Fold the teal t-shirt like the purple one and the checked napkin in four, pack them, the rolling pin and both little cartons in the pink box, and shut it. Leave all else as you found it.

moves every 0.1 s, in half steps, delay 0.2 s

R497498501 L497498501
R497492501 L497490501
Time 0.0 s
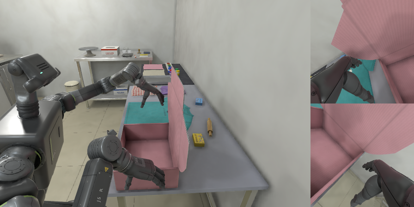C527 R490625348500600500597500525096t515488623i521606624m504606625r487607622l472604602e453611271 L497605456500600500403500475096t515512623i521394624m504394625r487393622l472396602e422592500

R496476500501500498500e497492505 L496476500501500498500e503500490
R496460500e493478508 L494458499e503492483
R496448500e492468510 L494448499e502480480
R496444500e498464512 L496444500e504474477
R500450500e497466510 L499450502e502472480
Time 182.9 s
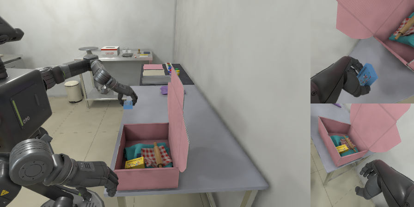C527 R458609330501600501585499553039t515520624i521573625m504574625r488574621l473576609e383591270 L461610470507597525400508495049t515487625i520423626m504423626r488428622l472409609e395562527

L527498403e588492428
L529498395e589490414
L529498395e581492408
L526498396
L528498397
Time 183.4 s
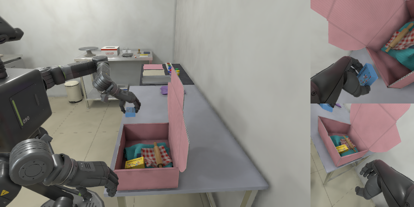C527 R458609330501600501585499553039t515520624i521573625m504574625r488574621l473576609e383591270 L468610446506597525400508495049t515487625i520423626m504423626r488428622l472409609e415561511

L528498397
L527500398e546500402
L524520408e536508408
L521546422499502497500
L511574456
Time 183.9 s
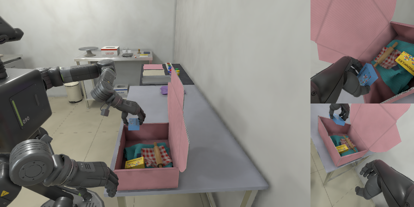C527 R458609330500600501585499553039t515520624i521573625m504574625r488574621l473576609e383591270 L475611417506597525400508495049t515487625i520423626m504423626r488428622l472409609e432561485

L502596485
L499594502e501548487
L498582503
L499564502
L497554501500500500500
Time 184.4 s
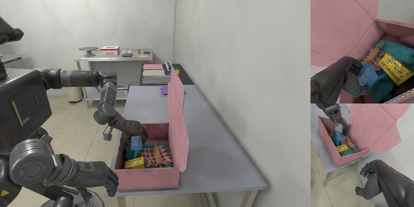C527 R458609330500600501585499553039t515520624i521573625m504574625r488574621l473576609e383591270 L478633409507596525400509495049t515487625i520423626m504423626r488428622l472409609e435572473

L496540503
L496528503
L498514503
hold
Lt501487498i500507499m500506498r500502499
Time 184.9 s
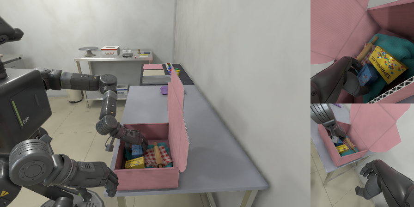C527 R458609330501600501585499553039t515520624i521573625m504574625r488574621l473576609e383591270 L478645409507596525400509495049t515487625i520423626m504423626r488428622l472409609e434580471

hold
hold
hold
hold
hold
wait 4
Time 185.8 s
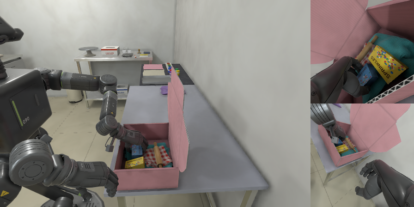C527 R458609330500600501585499553039t515520624i521573625m504574625r488574621l473576609e383591270 L478645409507596525400508495048t516487624i521424625m504424625r488429621l472409609e434581471

L499500502
L499506502
L499510502
L499510502
L499496502
hold
L498498503
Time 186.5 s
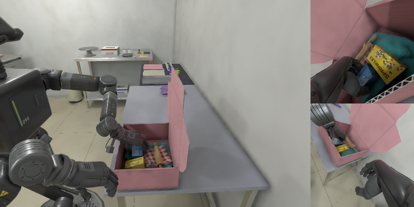C527 R458609330501600501585499553039t515520624i521573625m504574625r488574621l473576609e383591270 L478647409507596526400509495048t515487624i521424625m504424625r487429621l472409609e434581471

hold
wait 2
Li500507499r500501500
Lt500492500i500502500m500501500r500496501
Lt500502500i500493500m500492500r500490501l500498499
Lt500510500i500486500m500486500r500485501l500497499
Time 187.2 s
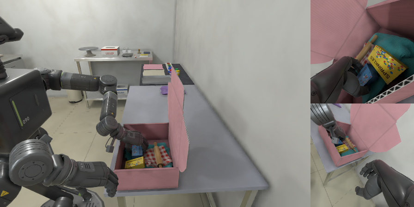C527 R458609330501600501585499553039t515520624i521573625m504574625r488574621l473576609e383591270 L478646409507596525400508495048t516487624i521424625m504424625r488429621l472409609e434581471

Lt500512500i500486500m500486500r500484500
Lm500492500r500487499
Lt500504500i500497500r500493499
L497498501
L497496501
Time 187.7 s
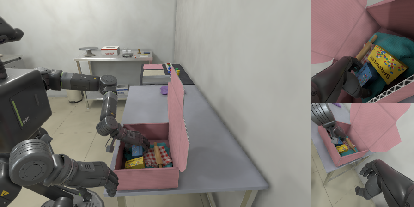C527 R458609330500600501585499553039t515520624i521573625m504574625r488574621l473576609e383591270 L478646409507596525400508495075t515498624i521408626m504408626r487408622l472407608e434581471

L497482501r500501500
L499466502
L498450503
L498436503
L499424502496506503500e502454517
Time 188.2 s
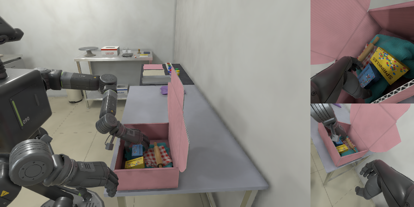C527 R458609330500600501585499553039t515520624i521573625m504574625r488574621l473576609e383591270 L478642409507596525400508495076t515499624i521408626m504408626r487408621l472407608e434580472

L498416503494512503500
L498408503494516503500
L498408503493518505500
L498424503493514505500
L498444503495510502500
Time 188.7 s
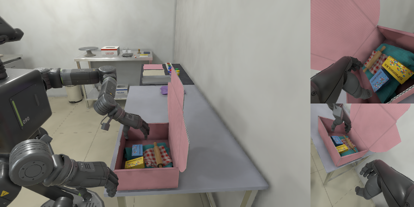C527 R458609330500600501585499553039t515520624i521573625m504574625r488574621l473576609e383591270 L478620409507598521400506504076t515499624i521408626m504408626r487408621l472407608e434569478

L497468501497506501500e497480510
hold
L499498502
hold
hold
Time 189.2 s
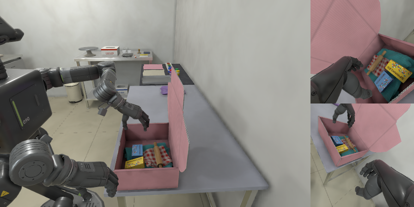C527 R458609330500600501585499553039t515520624i521573625m504574625r488574621l473576609e383591270 L478611409506598517401504511076t515499624i521408626m504408626r487408621l472407608e433563482

hold
hold
L497498505
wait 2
L497498501
hold
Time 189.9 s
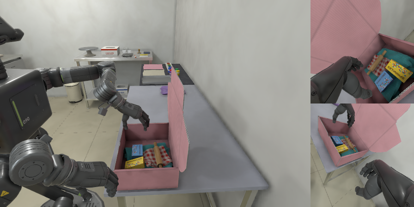C527 R458609330501600501585499553039t515520624i521573625m504574625r488574621l473576609e383591270 L478611409506598517401504511076t515499624i521408626m504408626r487408621l472407608e433563482

R503494502504504500500t500495500i500506500m500505500r500506500l500505500 L500490500499500497500t500505500i500495500m500494500r500494500l500495498
R516486504517510503500t500489500i500512500m500511500r500512500l500512500 L500472500497498494500t500511500i500491500m500488500r500491500l500492496
R530476508529518505500t500484500i500516500m500516500r500516500l500515499 L501452498495498488500t500515497i500485497m500484498r500484499l500491495
R541468509540524506500t500482500i500517500m500517500r500517500l500515497 L504436497494496485500t500516494i500484494m500483495r500482495l500489493
R547464510545528505500t500482500i500517500m500517500r500514500l499513495 L505428496494496483500t500515492i500486492m500483491r500486494l500485490
R550464509547528506500t500483498m500517499r500513500l499513494 L504424493492496482500t499516490i500486490m500483488r500488492l498483487e496462500
R550466509549528507500t500484495i500516495m500517496r500517496l499514492 L505424496493496480500t499516488i500483487m500486489r500483487l497483485
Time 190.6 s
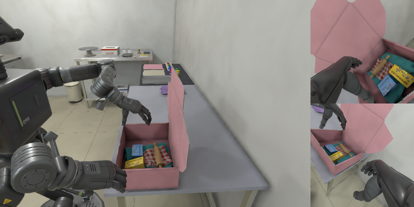C527 R464605331498598521591493541072t515504624i521590625m504590625r488591622l473592608e385594272 L479602409513598514401512509096t515515622i521392623m504391624r487391620l473399604e432559482

R549466511549530507500t500484492i500517491m500516493r500518493l500515490 L505424496493496480500t500512490m500489492
R548468513549530507500t500483491i500519488m500513492r500516491l499515487 L505426496492496482500i500492494
R548468513547530506500t500483487i500515489m500516488r500514491l498514486 L505424496492498482500l499496495
R548468513547530506500t500488490i500513490r500514489 L503426495494498483500l499497496
R546468512547528506500m500510493r500509493l499505494 L503424495494496483500e495468493
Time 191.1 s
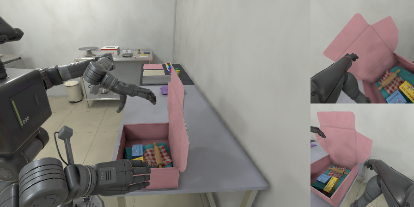C527 R478596335504579561599487510096t515477617i521617617m504616619r487617615l472615594e390601277 L481582406530595508405530504096t515536607i521371608m504370609r487370605l470378587e431551482

R545468514547528506500r500506495 L506426494492496482500e493464492
R545470514549530507500t500498497 L507428495493496480500
R544470515545528505500t500499499r500501499 L523436499494496483500
R540474515543526506500 L554448502496498491500
R538474514538524505500 L582458505497500496500
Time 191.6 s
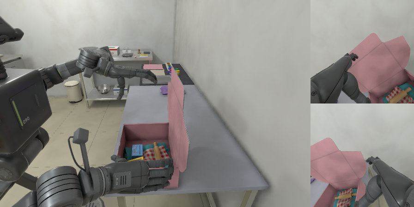C527 R492586339521545587598496479096t515464607i521630607m504630609r487631605l469625584e395609284 L484562404546589503411546498096t515536606i521370607m504369609r487369605l470377586e430543481

R534476512537522504500 L597470506499500497500e508500473
R530478512532520504500 L593486506e509504471
R521484512523516504500 L569508504e508508477
R511488509515510502500 L532526504499500497500e508516490
L489528503498500495500
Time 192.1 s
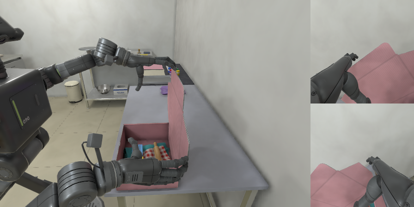C527 R504579342539514591591511460096t515464606i521630607m504631609r487631604l469625584e400616294 L505552404549587502413549497096t515536606i521370607m504369609r487369605l470377586e431541475

L458526502500500491500
R496496503500500500500 L443520500501500487500
L444520501501500478500
L452528500502500467500
L461540501502500460500i500502501
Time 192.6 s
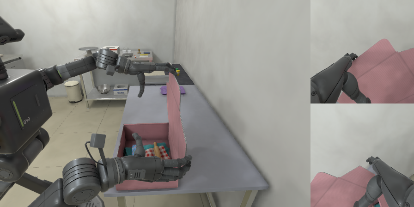C527 R505578343542508590589515457096t515464606i521630607m504631609r487631604l469625584e401618297 L503559404555583502417555497096t515536606i521369606m504369609r487369605l470377586e431545478

L469552501501500457500e505538507
L474558502502500464500m500501500e506536501
L475562500502500480500i500505504
L479568500500500496500i500507505r500504503
L486574501502500505500i500511508m500505502
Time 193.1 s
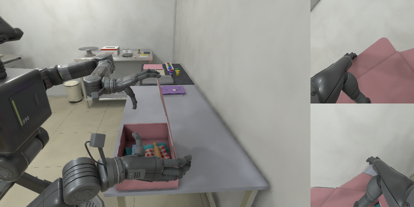C527 R505577343542508590589515457096t515464606i521630607m504631609r487631604l469625584e401617297 L493567404581558503442581497096t515536606i521366603m504368607r487366602l470377586e432553481

L494578503503498520500i500514511m501507504r500509507
L496570503500498537500i500515511m501507504r501510507e502516501
L492542502499500547500i500511508r500506504e498496503
L487524502498500556500m500504502e497488505
L487512502498500556500i500506504r500499500e497484505
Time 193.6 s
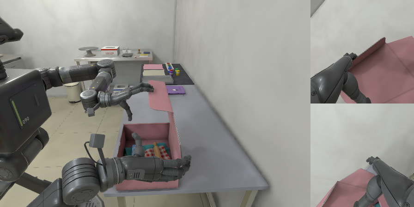C527 R505578343542508590589515457096t515464606i521630607m504631609r487631604l469625584e401618297 L488581404579561503439579497096t515536606i521371607m504369607r487370605l470377586e433561481

L492506502498500545500r500497498
L498502503500500530500i500503502m500501501r500496498
L501504503500500516500i500502501
Li500501500r500499499
Li500499499m500502502
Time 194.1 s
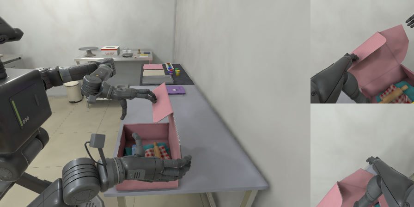C527 R505577343542508590589515457096t515464606i521630607m504631609r487631604l469625584e401618297 L484585404550587502413550496096t515536606i521375610m504371608r487370605l470377586e432558481

L501502503
Li500497498
Li500496498
R496496503 Li500497498
Lm501505503
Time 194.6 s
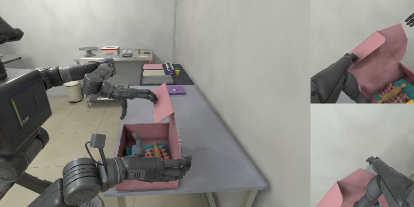C527 R506578343542508590589515457096t515464606i521630607m504631609r487631604l469625584e401618297 L484586404548588502412548496096t515536606i521374609m504368608r487369605l470376585e432558481

hold
hold
L480482503m500505503
L458462502
L436442503m500505502
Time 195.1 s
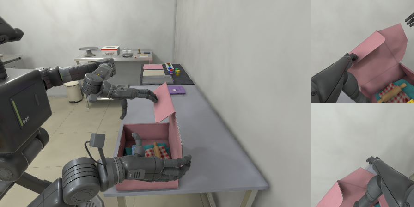C527 R505577343542508590589515457096t515464606i521630607m504631609r487631604l469625584e401618297 L484585404548588502412548496096t515536606i521371607m505369608r487369604l470376585e432558481

R498498503 L430434511496500503500e491460509
L448440540477498503500m499502500e479484546
L473458569457496503500m499500500e463518591
L491474589445496504500m500497498e446546617
L497474595443496503500m500496498e432552618
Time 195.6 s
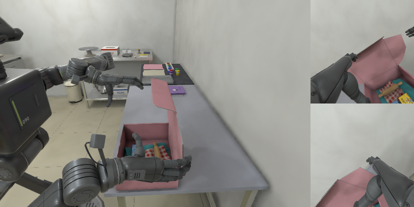C527 R505578343542508590589515457096t515464606i521630607m504631609r487631604l469625584e401618297 L470571408546588492412546490096t515536606i521371607m504374610r487369604l470376585e430551486

L497478595443494503500e419552613
L497478592443494503500e406546603
L495478591443496503500
L498480590443496503500
L506486588443496503500
